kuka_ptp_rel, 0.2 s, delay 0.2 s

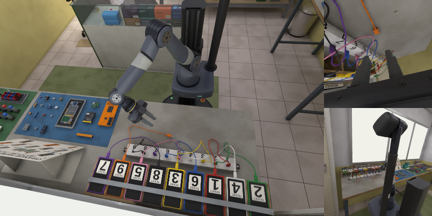R joints 39 41 74 39 89 53, 489 -163 124, 15 69 -71, -98 20 0, 31. Torso joints 463. Base. Camera 890 9 908, -52 -14 -84, -14 99 -8

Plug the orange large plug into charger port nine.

PTP_REL {A1 -1.95, A2 1.00, A3 3.21, A4 1.04, A5 -4.33, A6 -1.40}
